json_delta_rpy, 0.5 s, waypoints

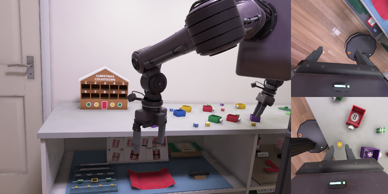R 159 -389 67, 25 18 -95, 57 -82 0, 36. L 270 388 72, 0 0 -100, 0 -100 0, 110. Base. Camera -180 930 372, 65 -73 -20, -74 -67 6

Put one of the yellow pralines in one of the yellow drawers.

{"right": {"position": {"x": 5.1, "y": 2.4, "z": -29.6}}, "left": {"position": {"x": 0.0, "y": 0.1, "z": 0.0}, "rotation": {"roll": 0.0, "pitch": 0.1, "yaw": 0.0}}}
